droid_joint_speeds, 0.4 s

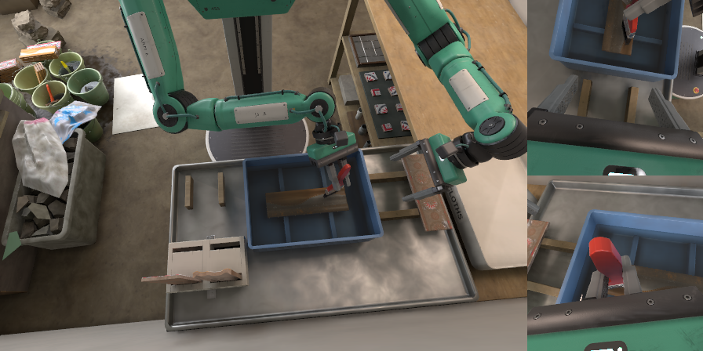R joints 44 -4 -74 90 1 -79 59, 570 211 914, 70 26 -67, 36 -93 1, 19. L joints 27 44 -13 91 82 -99 110, 574 358 936, 1 -56 -83, -100 -1 0, 100. Torso joints 697. Base. Camera 815 13 1570, -40 0 -92, 7 100 -3

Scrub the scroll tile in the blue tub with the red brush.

[-0.06, 0.38, 0.11, 0.36, 0.08, 0.01, -0.11, 1.00, 0.00, 0.00, 0.00, 0.01, 0.00, 0.00, 0.01, 0.09, 0.000, 0.000, -0.001, 0.000]
